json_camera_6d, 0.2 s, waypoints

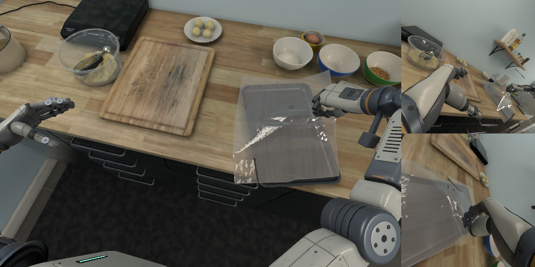R 351 -60 597, 17 26 95, -73 -61 30, 0, tips 17 47 121, 24 54 125, 6 54 125, -10 43 56, -22 42 51. L -360 -29 532, 98 11 15, -5 94 -33, 96, tips 15 12 123, 21 -106 124, 4 -106 125, -13 -107 122, -28 -104 102. Camera 1556, 0 -44 -90
{"right": {"position": [0.351, -0.060, 0.597], "rotation": [-0.659, 0.748, -0.081, -0.732, -0.612, 0.298], "gripper": 0.000, "thumb": [0.017, 0.047, 0.121], "index": [0.024, 0.054, 0.125], "middle": [0.006, 0.054, 0.125], "ring": [-0.010, 0.043, 0.056], "little": [-0.022, 0.042, 0.051]}, "left": {"position": [-0.360, -0.029, 0.532], "rotation": [0.181, -0.317, -0.931, -0.053, 0.942, -0.331], "gripper": 0.096, "thumb": [0.015, 0.012, 0.123], "index": [0.021, -0.106, 0.124], "middle": [0.004, -0.106, 0.125], "ring": [-0.013, -0.107, 0.122], "little": [-0.028, -0.104, 0.102]}}

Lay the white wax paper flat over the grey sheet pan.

{"right": {"position": [0.368, -0.055, 0.608], "rotation": [-0.661, 0.749, -0.044, -0.720, -0.616, 0.319], "gripper": 0.000, "thumb": [0.018, 0.060, 0.116], "index": [0.022, 0.045, 0.121], "middle": [0.006, 0.045, 0.120], "ring": [-0.010, 0.043, 0.056], "little": [-0.021, 0.041, 0.052]}, "left": {"position": [-0.359, -0.029, 0.532], "rotation": [0.181, -0.317, -0.931, -0.053, 0.942, -0.331], "gripper": 0.096, "thumb": [0.015, 0.012, 0.123], "index": [0.021, -0.106, 0.124], "middle": [0.004, -0.106, 0.125], "ring": [-0.013, -0.107, 0.122], "little": [-0.028, -0.104, 0.102]}}
